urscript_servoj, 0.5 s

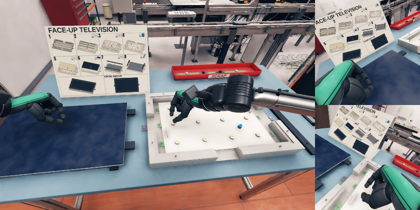R joints 77 70 -81 134 53 -51 69, 425 -100 80, -4 35 -94, 98 20 4, 5, tips 15 32 124, 16 60 125, 6 44 74, -10 40 66, -21 39 59. L joints 63 91 -67 121 90 -38 23, 453 274 79, -4 -35 -94, -98 19 -3, 0, tips 16 -36 122, 17 -54 123, 7 -44 71, -10 -41 64, -21 -39 57. Torso joints 259. Base. Head -6 40. Camera 131 -9 445, 69 -8 -72, -10 -99 1
servoj([1.3411, 1.2161, -1.4182, 2.3441, 0.9303, -0.8912, 1.2014]) # right
rq_move(243) # right
set_thumb([0.015, 0.032, 0.124]) # right
set_index([0.016, 0.060, 0.125]) # right
set_middle([0.006, 0.044, 0.074]) # right
set_ring([-0.010, 0.040, 0.066]) # right
set_little([-0.021, 0.039, 0.059]) # right
servoj([1.0936, 1.5886, -1.1657, 2.1108, 1.5724, -0.6595, 0.4061]) # left
rq_move(255) # left
set_thumb([0.016, -0.036, 0.122]) # left
set_index([0.017, -0.054, 0.123]) # left
set_middle([0.007, -0.044, 0.071]) # left
set_ring([-0.010, -0.041, 0.064]) # left
set_little([-0.021, -0.039, 0.057]) # left
set_torso([0.259])
set_base([0.000, 0.000, 0.0000])
set_head([-0.1056, 0.6940])

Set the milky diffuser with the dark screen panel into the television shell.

servoj([1.3065, 0.9717, -1.4170, 2.2941, 0.7473, -0.9957, 1.5095]) # right
rq_move(234) # right
set_thumb([0.014, 0.030, 0.125]) # right
set_index([0.015, 0.063, 0.126]) # right
set_ring([-0.010, 0.040, 0.067]) # right
set_little([-0.021, 0.039, 0.060]) # right
servoj([1.1868, 1.7343, -1.3286, 1.8380, 2.1791, -0.6801, -0.1825]) # left
rq_move(233) # left
set_thumb([0.014, -0.031, 0.124]) # left
set_index([0.015, -0.063, 0.125]) # left
set_middle([0.006, -0.044, 0.074]) # left
set_ring([-0.010, -0.041, 0.065]) # left
set_little([-0.021, -0.039, 0.060]) # left
set_torso([0.260])
set_head([-0.1039, 0.6913])
